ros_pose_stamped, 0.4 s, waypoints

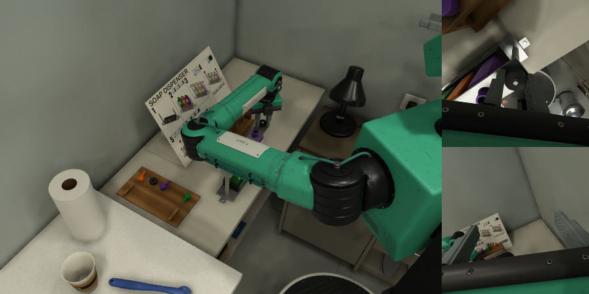R 499 -387 531, 89 46 -7, 43 -87 -22, 110. L 617 103 156, 0 0 -100, -18 -98 0, 29. Base. Camera -261 656 1136, 62 -27 -74, -39 -92 1
right_pose: {position: {x: 0.4988, y: -0.3871, z: 0.5313}, orientation: {x: -0.726, y: -0.094, z: -0.641, w: 0.232}}
right_gripper: {position: 0.1100}
left_pose: {position: {x: 0.6173, y: 0.1033, z: 0.1558}, orientation: {x: 0.996, y: -0.092, z: -0.001, w: 0.000}}
left_gripper: {position: 0.0287}
base: {forward: 0.0000, left: 0.0000, turn_left: 0.000}

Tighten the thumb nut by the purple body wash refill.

right_pose: {position: {x: 0.4992, y: -0.3873, z: 0.5311}, orientation: {x: -0.725, y: -0.094, z: -0.641, w: 0.232}}
left_pose: {position: {x: 0.6186, y: 0.1029, z: 0.1558}, orientation: {x: 0.841, y: -0.542, z: -0.003, w: -0.001}}
left_gripper: {position: 0.0000}
base: {forward: 0.0001, left: 0.0000, turn_left: 0.000}
